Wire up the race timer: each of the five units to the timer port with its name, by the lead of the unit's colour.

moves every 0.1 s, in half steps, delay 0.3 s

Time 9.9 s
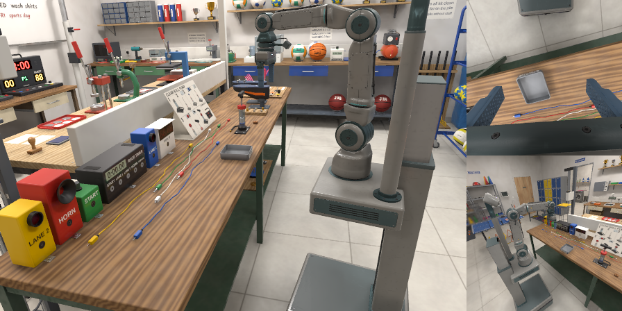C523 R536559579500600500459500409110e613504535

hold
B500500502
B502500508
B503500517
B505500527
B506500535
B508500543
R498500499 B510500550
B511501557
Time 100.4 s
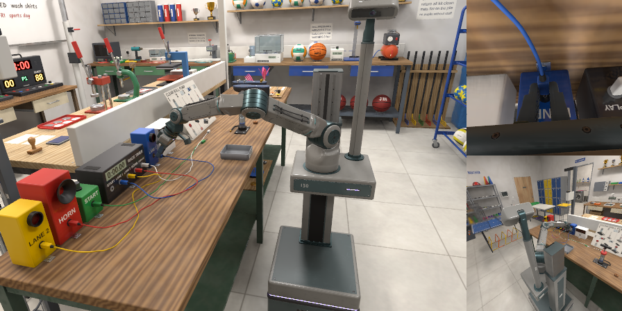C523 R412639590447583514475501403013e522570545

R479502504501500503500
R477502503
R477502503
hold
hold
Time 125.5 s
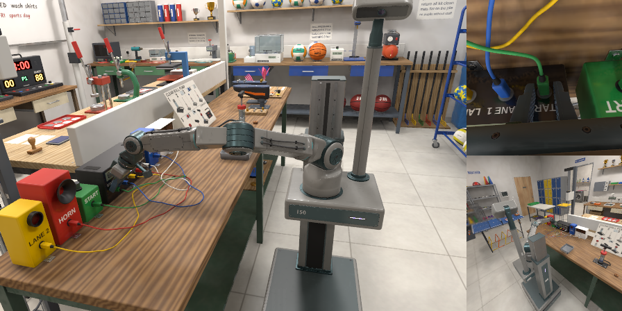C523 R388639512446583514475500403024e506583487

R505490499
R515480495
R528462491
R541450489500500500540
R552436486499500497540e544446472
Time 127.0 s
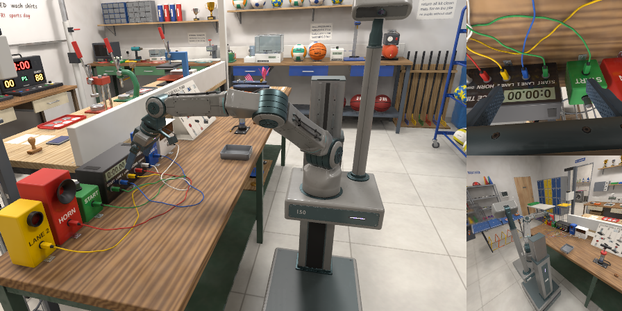C523 R418607504452587512475500403110e530557476

hold
hold
hold
hold
hold
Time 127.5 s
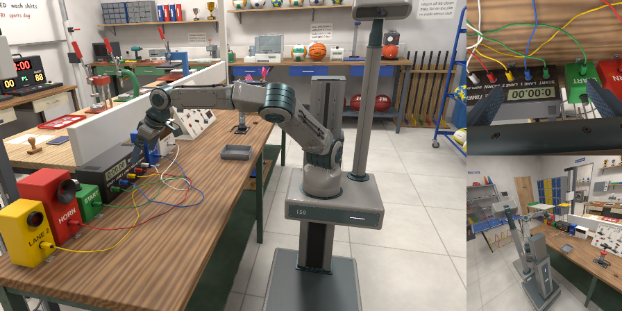C523 R422603503455588512475500403110e535553476

hold
hold
hold
hold
hold
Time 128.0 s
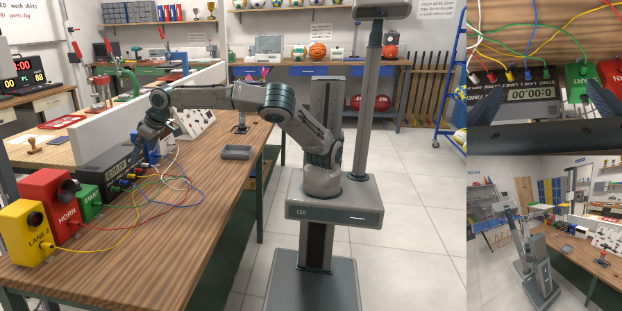C523 R422603503455588512475500403110e535553476

hold
hold
hold
hold
hold
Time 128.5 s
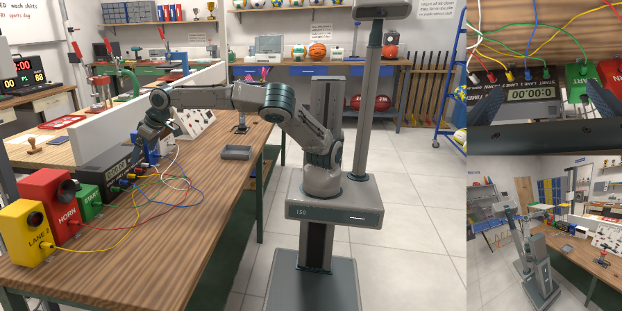C523 R422603503455588512475500403110e535553476

done
